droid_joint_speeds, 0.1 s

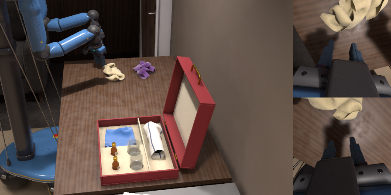R joints -22 -3 108 4 -94 -19, 424 -56 141, 14 14 -98, 66 -75 -1, 35. L joints -10 -3 109 6 -97 -17, 440 127 147, 13 -14 -98, -49 -87 6, 39. Torso joints 813. Base. Camera 258 -2106 1172, 19 83 -53, 98 -21 1

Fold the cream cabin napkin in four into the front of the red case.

[0.00, 0.01, -0.01, 0.00, 0.00, 0.00, 0.63, 0.01, 0.01, -0.01, 0.00, 0.00, -0.01, 0.59, 0.000, 0.000, 0.064, 0.00]
